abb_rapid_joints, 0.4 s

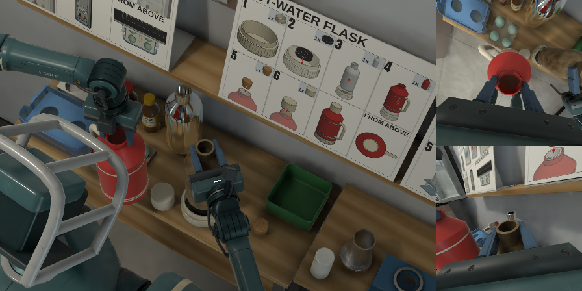R joints 18 33 -43 109 -144 13 0, 503 -27 278, 68 72 -8, 73 -69 2, 40. L joints 100 40 -97 113 -84 87 86, 404 133 333, 0 1 -100, 23 -97 -1, 50. Torso joints 504. Base. Camera -223 -440 1665, 46 24 -85, 50 -87 3
T_ROB_R: MoveAbsJ [18.0,33.3,-43.1,109.4,-143.9,12.8,-0.5], vmax, fine, tool0;
T_ROB_R: g_MoveTo 40.4;
T_ROB_L: MoveAbsJ [99.8,39.8,-97.4,113.5,-83.6,86.5,86.1], vmax, fine, tool0;
T_ROB_L: g_MoveTo 50.3;
Set_torso [503.7];
Set_base [0.0,0.0,0.0];

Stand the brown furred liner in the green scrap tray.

T_ROB_R: MoveAbsJ [17.8,33.2,-42.4,110.4,-144.0,13.7,-0.3], vmax, fine, tool0;
T_ROB_R: g_MoveTo 30.2;
T_ROB_L: MoveAbsJ [99.9,39.8,-97.4,113.6,-83.5,86.6,86.2], vmax, fine, tool0;
T_ROB_L: g_MoveTo 37.5;
